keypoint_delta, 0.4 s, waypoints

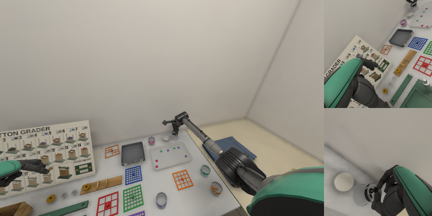R 110 547 631, 13 99 3, -21 0 98, 2, tips 17 34 106, 18 57 108, 6 44 67, -10 41 60, -21 40 54. L -397 366 156, -1 100 1, -11 1 -99, 96, tips 15 12 123, 24 -105 124, 6 -106 125, -10 -40 66, -22 -39 60. Base. Camera 617, 1 48 87, 100 -2 0

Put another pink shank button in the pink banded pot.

R500500500502500491498500509t500494500i499508500m500499505r500499505l500500503 L500500500t500500500i499500500r500500500l501500500
